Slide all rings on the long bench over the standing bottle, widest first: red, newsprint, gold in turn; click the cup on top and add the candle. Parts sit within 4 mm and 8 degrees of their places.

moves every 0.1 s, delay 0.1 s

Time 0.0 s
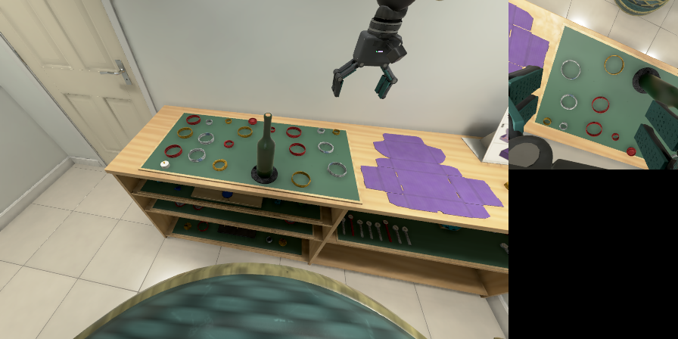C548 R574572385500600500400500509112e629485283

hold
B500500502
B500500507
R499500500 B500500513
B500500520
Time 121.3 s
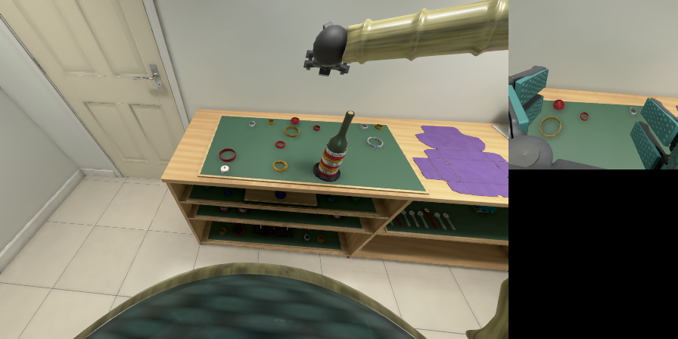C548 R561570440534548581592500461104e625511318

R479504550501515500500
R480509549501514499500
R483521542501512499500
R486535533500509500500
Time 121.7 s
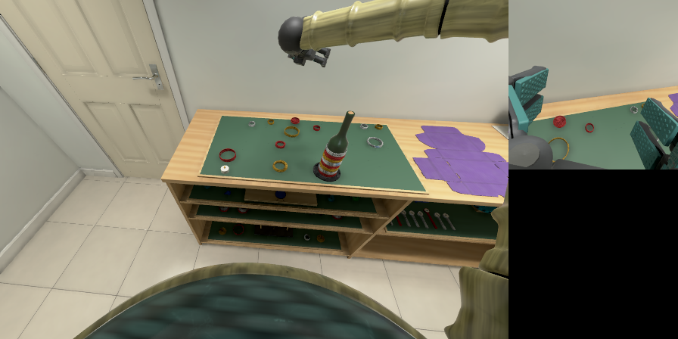C548 R553572459549547573583500444104e605514332

R493546520500506500500
R499553509
R502557502
R501557500
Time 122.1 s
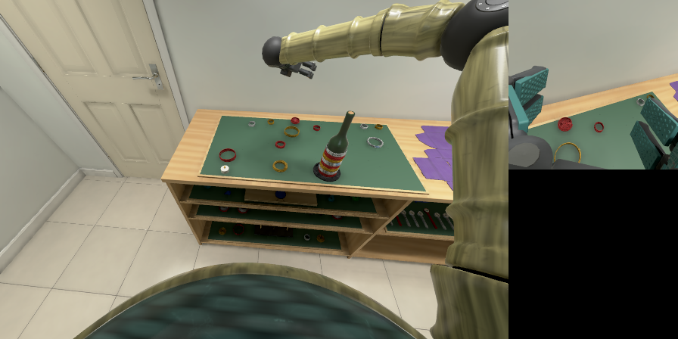C548 R549593468556547568577500436104e593528345

R500556500
R500556500
R500556500
R500556500
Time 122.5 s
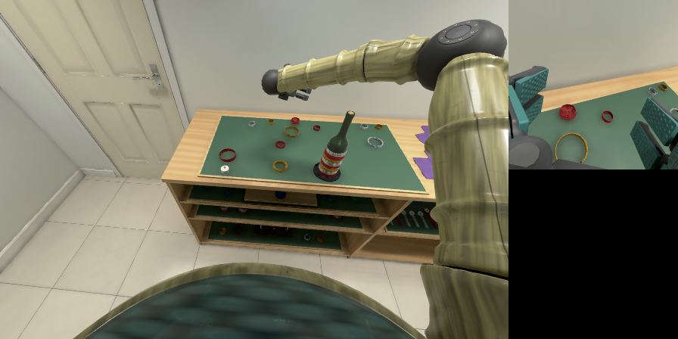C548 R549617468556547568577500437104e591541350

R500555500
R499555500
R499550500
R500543499
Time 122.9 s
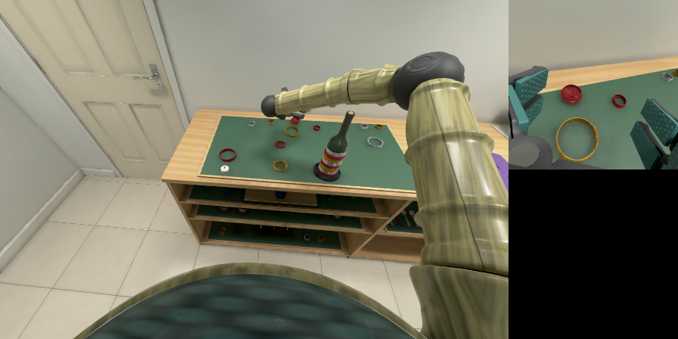C548 R549641469556547568577500437104e588555354

R500531499
R500521499
R499510500
R499504500
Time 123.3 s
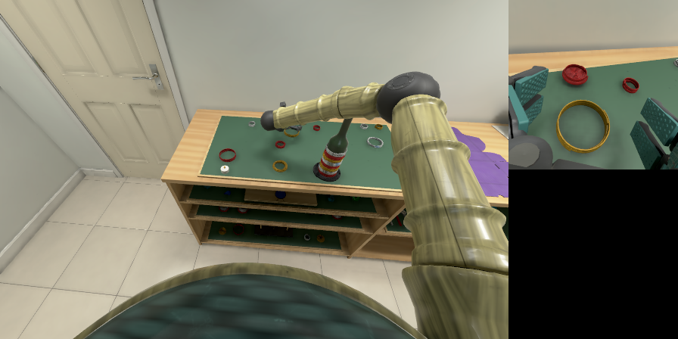C548 R549653468556547568577500437104e586560356

hold
hold
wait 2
R500499499
R501499499
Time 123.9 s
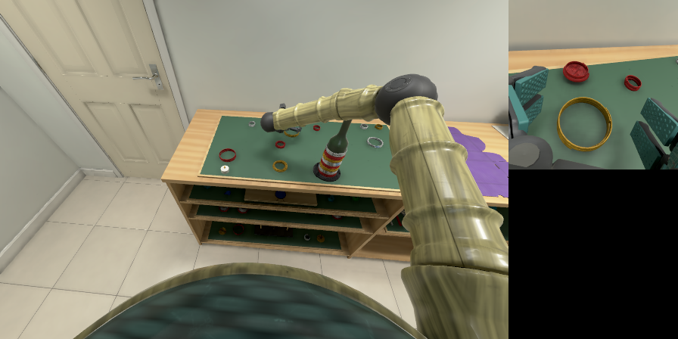C548 R549654469556547568578500437104e586561356

hold
hold
hold
R503505504
R507511507
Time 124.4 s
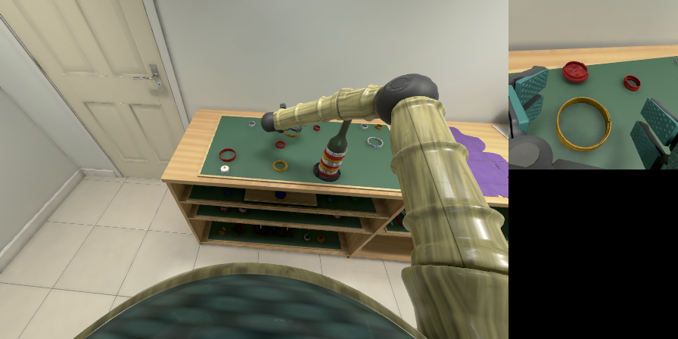C548 R550654468556547568578500437104e587561356

R509517509
R508520508
R505518505
R502513502
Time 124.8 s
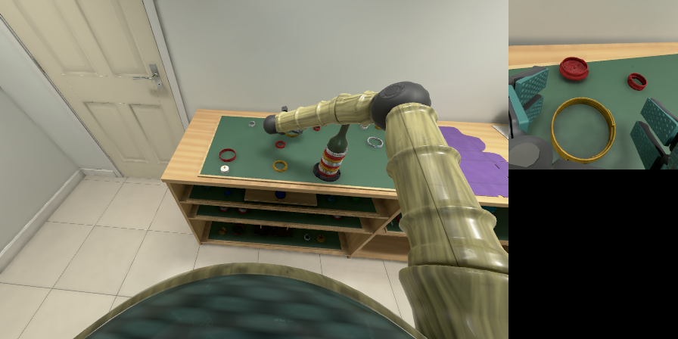C548 R553661472556547568577500437104e586566356

R500507500
R500502500
hold
R500499500500500500478
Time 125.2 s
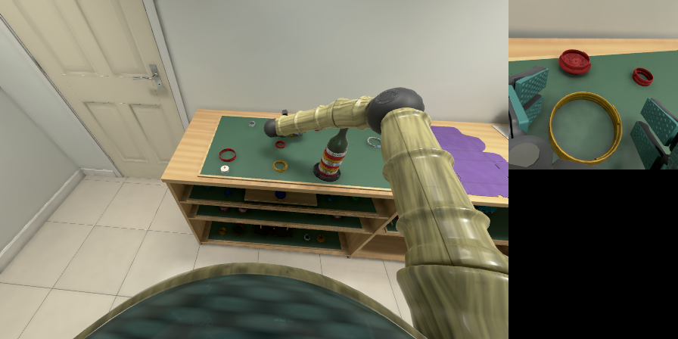C548 R553665472556547568578500437104e585569357

R500500500
hold
hold
R500500500500500500497
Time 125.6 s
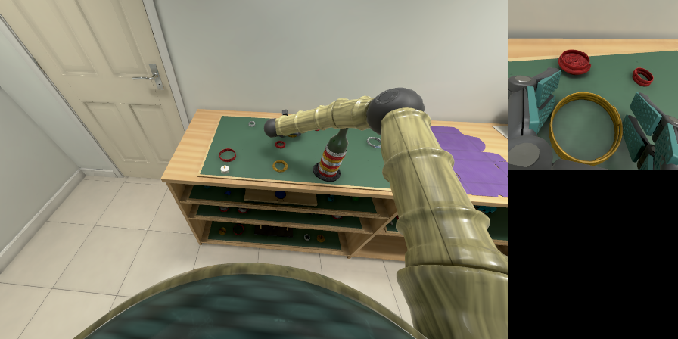C548 R553665473556547568578500437083e585569357

hold
hold
hold
R500499500
